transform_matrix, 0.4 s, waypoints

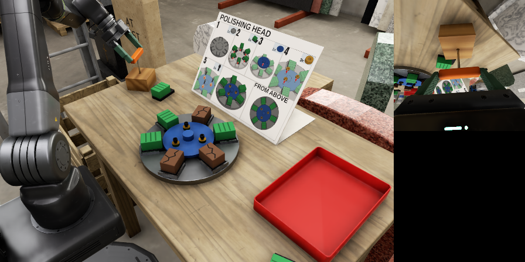R 514 369 141, 39 -45 -80, 76 65 1, 95. Base. Camera 67 -642 631, 44 63 -64, 79 -61 -6
matrix: -0.516 0.763 0.389 0.514 0.616 0.646 -0.451 0.369 -0.595 0.007 -0.803 0.141; gripper: 0.095
base: 0.000 0.000 0.000

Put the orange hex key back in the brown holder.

matrix: -0.516 0.763 0.389 0.514 0.616 0.647 -0.450 0.369 -0.595 0.007 -0.804 0.141; gripper: 0.108
